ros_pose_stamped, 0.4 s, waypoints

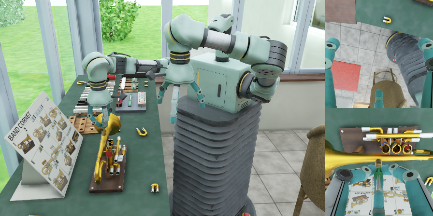R 593 -166 214, -1 0 -100, 96 27 -1, 11, tips 0 -14 146, 11 7 146, -12 7 146. L 517 153 361, 0 0 -100, 0 -100 0, 142, tips 0 82 147, 71 -41 147, -71 -41 147. Base. Camera 1134 663 735, -66 -62 -43, -69 73 0
right_pose: {position: {x: 0.5935, y: -0.1663, z: 0.2137}, orientation: {x: -0.604, y: -0.797, z: 0.002, w: 0.005}}
right_gripper: {position: 0.0107}
right_thumb: {thumb_x: 0.0000, thumb_y: -0.0138, thumb_z: 0.1456}
right_index: {index_x: 0.0110, index_y: 0.0066, index_z: 0.1459}
right_middle: {middle_x: -0.0117, middle_y: 0.0065, middle_z: 0.1459}
left_pose: {position: {x: 0.5167, y: 0.1527, z: 0.3608}, orientation: {x: -1.000, y: 0.000, z: 0.001, w: 0.000}}
left_gripper: {position: 0.1421}
left_thumb: {thumb_x: 0.0000, thumb_y: 0.0820, thumb_z: 0.1466}
left_index: {index_x: 0.0711, index_y: -0.0410, index_z: 0.1465}
left_middle: {middle_x: -0.0711, middle_y: -0.0410, middle_z: 0.1465}
base: {forward: 0.0000, left: 0.0000, turn_left: 0.000}

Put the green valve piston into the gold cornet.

right_pose: {position: {x: 0.6049, y: -0.1143, z: 0.2137}, orientation: {x: -0.598, y: -0.802, z: 0.000, w: 0.005}}
right_gripper: {position: 0.0000}
right_thumb: {thumb_x: 0.0000, thumb_y: 0.0018, thumb_z: 0.1367}
right_index: {index_x: -0.0080, index_y: -0.0064, index_z: 0.1329}
right_middle: {middle_x: 0.0092, middle_y: -0.0048, middle_z: 0.1318}
left_pose: {position: {x: 0.5167, y: 0.1527, z: 0.3608}, orientation: {x: -1.000, y: 0.000, z: 0.000, w: 0.000}}
base: {forward: -0.0003, left: -0.0001, turn_left: 0.000}
